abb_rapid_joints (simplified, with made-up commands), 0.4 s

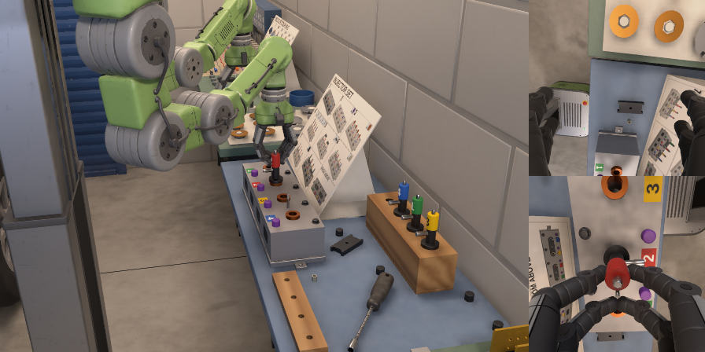R joints -52 7 66 35 128 138 -1, 386 192 150, 0 0 -100, -100 0 0, 16, tips 18 -15 146, 18 17 146, -18 6 142, -18 -5 142. L joints 50 -11 91 37 110 159 -115, 358 528 219, 0 0 -100, 100 9 0, 126, tips 18 74 147, 18 -74 147, -18 -74 147, -18 74 147. Torso joints 739. Base. Camera 131 -1096 682, 16 90 -41, 98 -18 -2
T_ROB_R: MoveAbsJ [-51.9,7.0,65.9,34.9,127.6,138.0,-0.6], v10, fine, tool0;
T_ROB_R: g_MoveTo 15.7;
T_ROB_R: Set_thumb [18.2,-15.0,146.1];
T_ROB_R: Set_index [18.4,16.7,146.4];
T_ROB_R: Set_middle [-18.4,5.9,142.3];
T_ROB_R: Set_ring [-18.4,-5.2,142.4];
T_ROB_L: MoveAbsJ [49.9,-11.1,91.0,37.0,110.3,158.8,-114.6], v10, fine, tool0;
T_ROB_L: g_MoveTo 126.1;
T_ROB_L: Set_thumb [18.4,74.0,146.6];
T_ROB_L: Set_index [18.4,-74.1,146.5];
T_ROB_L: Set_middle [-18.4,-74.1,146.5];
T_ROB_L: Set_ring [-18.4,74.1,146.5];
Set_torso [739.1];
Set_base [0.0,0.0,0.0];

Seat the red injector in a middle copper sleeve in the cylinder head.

T_ROB_R: MoveAbsJ [-51.9,7.0,65.8,34.7,128.0,137.5,-0.2], v10, fine, tool0;
T_ROB_R: g_MoveTo 1.0;
T_ROB_R: Set_thumb [18.2,-2.8,140.9];
T_ROB_R: Set_index [18.4,-1.8,138.3];
T_ROB_R: Set_middle [-18.4,-2.8,138.1];
T_ROB_R: Set_ring [-18.4,3.7,138.0];
T_ROB_L: MoveAbsJ [50.4,-11.1,90.8,37.1,110.5,158.6,-114.8], v10, fine, tool0;
